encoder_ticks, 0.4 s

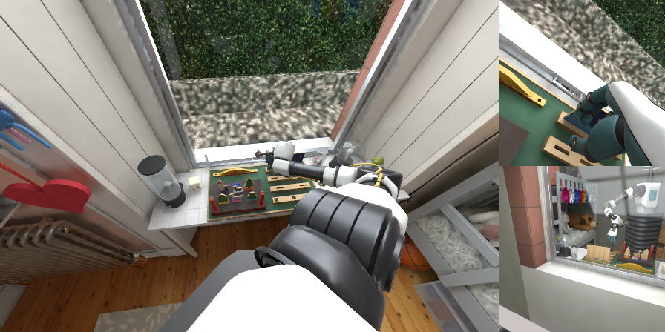R joints -25 60 99 19 -48 69, 368 -572 890, 2 1 -100, 77 -64 1, 21, tips 15 29 125, 24 65 126, 6 64 125, -10 40 66, -22 39 60. Torso joints 444. Base. Head -47 49. Camera 54 -82 1547, 44 -47 -76, -73 -68 -1
1761,2736,3173,2264,1507,2831,21,15,29,125,24,65,126,6,64,125,-10,40,66,-22,39,60,444,0,0,2048,1512,2603

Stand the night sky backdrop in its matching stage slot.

1802,2808,3005,2448,1613,2679,21,15,28,125,24,64,125,6,64,125,-10,41,66,-22,39,60,444,0,0,2048,1513,2603
